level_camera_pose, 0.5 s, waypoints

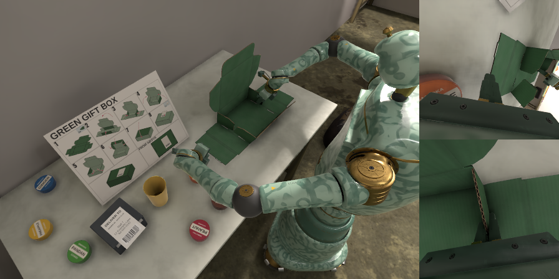R 247 916 970, -29 93 23, 63 0 78, 3. L -28 901 618, 32 74 60, 50 -67 56, 0. Base. Camera 1835, -1 79 62, 100 1 0
R562729492471593523563500578003 L493725404532574560550433556000 B500500500

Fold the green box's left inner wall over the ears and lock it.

R563725493463592511561515578000 L493725405532574559549433556000
